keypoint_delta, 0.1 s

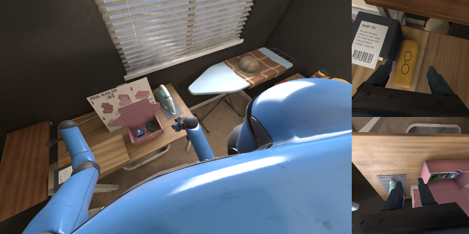R 0 707 361, -32 87 39, -77 0 -64, 36. L -663 764 200, -36 86 -36, -54 12 83, 82. Base. Camera 861, 0 86 51, 100 0 0

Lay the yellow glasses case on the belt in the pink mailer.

R500500500 L499508497501501501499501500 B500500500
